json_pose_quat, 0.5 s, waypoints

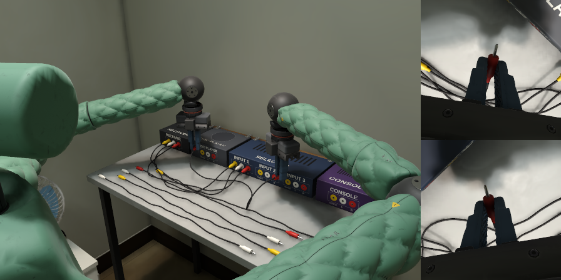R 808 142 869, -1 0 -100, -30 -95 0, 11. L 755 491 869, 0 0 -100, 56 -83 0, 11. Base. Camera 17 -521 1431, 57 72 -40, 77 -64 -5
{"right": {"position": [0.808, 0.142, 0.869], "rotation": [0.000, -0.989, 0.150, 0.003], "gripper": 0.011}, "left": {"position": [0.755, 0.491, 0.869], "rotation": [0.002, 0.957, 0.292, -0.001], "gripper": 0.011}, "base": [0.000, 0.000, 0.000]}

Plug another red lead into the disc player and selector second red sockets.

{"right": {"position": [0.817, 0.203, 0.833], "rotation": [0.001, -0.999, -0.038, 0.005], "gripper": 0.000}, "left": {"position": [0.776, 0.470, 0.833], "rotation": [0.003, 0.994, 0.107, 0.001], "gripper": 0.000}}
